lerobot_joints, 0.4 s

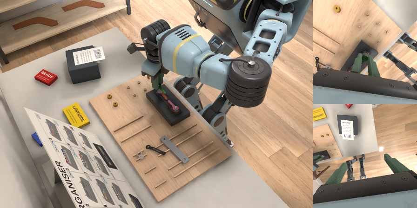R joints 161 49 -94 103 121 -108 59, 438 -249 339, 0 0 -100, 0 -100 0, 110. L joints 129 36 -97 121 94 -85 18, 423 123 90, 1 0 -100, -92 -40 -1, 18. Torso joints 337. Base. Camera 800 732 860, -33 -54 -78, -84 55 -3
{"right_j1.pos": 160.5, "right_j2.pos": 48.6, "right_j3.pos": -94.4, "right_j4.pos": 103.3, "right_j5.pos": 121.4, "right_j6.pos": -107.6, "right_j7.pos": 58.6, "right_grip.pos": 100, "left_j1.pos": 129.5, "left_j2.pos": 36.2, "left_j3.pos": -97.0, "left_j4.pos": 120.7, "left_j5.pos": 93.7, "left_j6.pos": -84.5, "left_j7.pos": 17.6, "left_grip.pos": 16, "t1.pos": 337.3, "forward.pos": 0.0, "left.pos": 0.0, "turn_left.pos": 0.0}

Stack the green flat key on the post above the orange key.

{"right_j1.pos": 160.6, "right_j2.pos": 48.6, "right_j3.pos": -94.4, "right_j4.pos": 103.2, "right_j5.pos": 121.4, "right_j6.pos": -107.6, "right_j7.pos": 58.6, "right_grip.pos": 100, "left_j1.pos": 129.3, "left_j2.pos": 36.5, "left_j3.pos": -97.2, "left_j4.pos": 121.3, "left_j5.pos": 93.8, "left_j6.pos": -84.9, "left_j7.pos": 17.3, "left_grip.pos": 11, "t1.pos": 337.2, "forward.pos": 0.1, "left.pos": 0.0, "turn_left.pos": 0.0}
